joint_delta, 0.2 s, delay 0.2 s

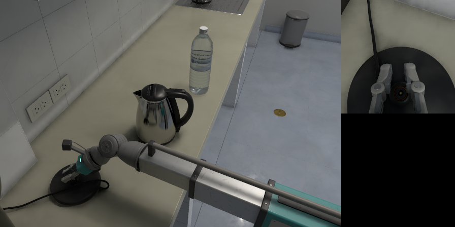R joints 50 156 137 40 -48 129, 701 -635 54, 80 -21 -57, -26 -97 -1, 15. Torso joints 525. Camera 629 4 797, -31 -69 -66, -91 40 0

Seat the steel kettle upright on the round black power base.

R496502502464494529500
